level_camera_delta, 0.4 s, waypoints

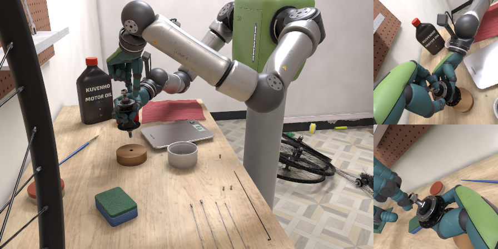R -164 327 843, 19 26 -95, -97 18 -14, 1, tips 16 38 123, 23 53 124, 9 55 124, -10 43 55, -22 41 51. L -147 248 841, 1 100 3, 54 2 -84, 13, tips 15 -26 124, 16 -64 125, 6 -44 74, -10 -40 66, -21 -39 60. Camera 469, 0 38 92, 100 0 0

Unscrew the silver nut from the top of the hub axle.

R501499499500500501499t506524489i497486494m496486492r500500500l500500500 L480500508499500501501t500500500i499496500m500499499r500500500l500500499
